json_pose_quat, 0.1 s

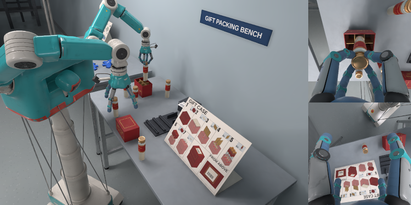R 468 -36 416, 0 0 -100, 0 100 0, 126, tips 0 -73 123, 72 0 123, 0 72 123, -72 0 123. L 171 670 257, 1 0 -100, 97 26 1, 29, tips 0 22 123, 21 0 123, 0 -20 123, -22 0 123. Base. Camera 934 -639 916, -38 74 -56, 88 48 4
{"right": {"position": [0.468, -0.036, 0.416], "rotation": [0.001, 0.000, -1.000, 0.000], "gripper": 0.126, "thumb": [0.000, -0.073, 0.123], "index": [0.072, 0.000, 0.123], "middle": [0.000, 0.072, 0.123], "ring": [-0.072, 0.000, 0.123]}, "left": {"position": [0.171, 0.670, 0.257], "rotation": [0.003, 0.608, 0.794, 0.004], "gripper": 0.029, "thumb": [0.000, 0.022, 0.123], "index": [0.021, 0.000, 0.123], "middle": [0.000, -0.020, 0.123], "ring": [-0.022, 0.000, 0.123]}, "base": [0.000, 0.000, 0.000]}

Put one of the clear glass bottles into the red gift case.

{"right": {"position": [0.468, -0.037, 0.416]}, "left": {"position": [0.171, 0.670, 0.252], "rotation": [0.005, 0.608, 0.794, 0.002], "gripper": 0.014, "thumb": [0.000, 0.011, 0.118], "index": [0.005, 0.000, 0.116], "middle": [0.000, -0.004, 0.115], "ring": [-0.004, 0.000, 0.115]}}
